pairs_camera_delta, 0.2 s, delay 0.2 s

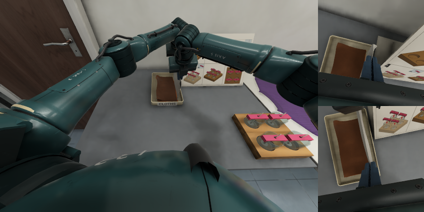R 105 -146 530, 8 30 95, 99 -8 -6, 2. L 100 -275 641, 8 21 98, 99 -8 -6, 2. Base. Head 17 49. Camera 450, 0 -66 -75

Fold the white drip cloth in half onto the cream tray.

R: position x=-2 y=+3 z=+3 rotation rx=+0.0 ry=+0.0 rz=+0.0 grip=-2 | L: position x=-1 y=+3 z=+4 rotation rx=+0.1 ry=+0.0 rz=+0.0 grip=-2 | base forward=+0 left=+0 turn_left=+0.0 | head pan=-0.2 tilt=+0.0
